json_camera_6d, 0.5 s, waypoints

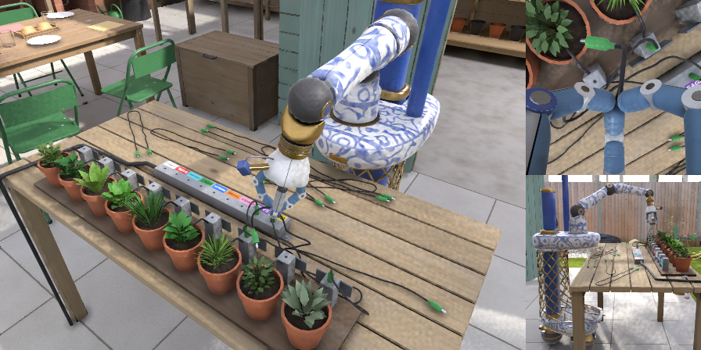R 22 71 795, -22 78 59, 15 -57 81, 4, tips 0 -7 134, 11 7 130, -7 5 135. Base. Camera 736, -1 -81 -58
{"arm": {"position": [0.022, 0.071, 0.795], "rotation": [-0.964, -0.264, -0.012, 0.147, -0.572, 0.807], "gripper": 0.004, "thumb": [0.000, -0.007, 0.134], "index": [0.011, 0.007, 0.130], "middle": [-0.007, 0.005, 0.135]}, "base": [0.000, 0.000, 0.000]}

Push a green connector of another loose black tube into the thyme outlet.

{"arm": {"position": [0.022, 0.068, 0.792], "rotation": [-0.964, -0.264, -0.011, 0.148, -0.573, 0.806], "gripper": 0.000, "thumb": [0.000, -0.002, 0.130], "index": [0.011, 0.006, 0.130], "middle": [0.000, 0.000, 0.130]}, "base": [0.000, 0.000, 0.000]}
